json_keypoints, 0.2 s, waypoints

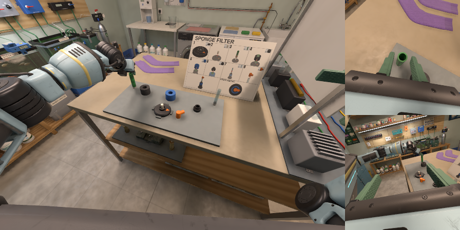R 359 -254 335, 40 91 -7, 92 -40 2, 110. L 810 278 122, 69 2 -72, 2 -100 -1, 39. Camera 197 4 447, 68 3 -74, 5 -100 0
{"right": {"points": [311.2, -363.5, 343.0, 299.4, -227.9, 333.2, 418.7, -279.7, 336.0]}, "left": {"points": [726.9, 275.0, 208.9, 810.5, 248.7, 121.8, 809.3, 307.2, 122.7]}}

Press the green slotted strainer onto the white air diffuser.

{"right": {"points": [311.6, -363.6, 343.0, 299.7, -228.0, 333.2, 418.9, -279.6, 336.0]}, "left": {"points": [736.2, 276.0, 185.1, 820.5, 249.2, 98.9, 819.3, 307.8, 99.4]}}
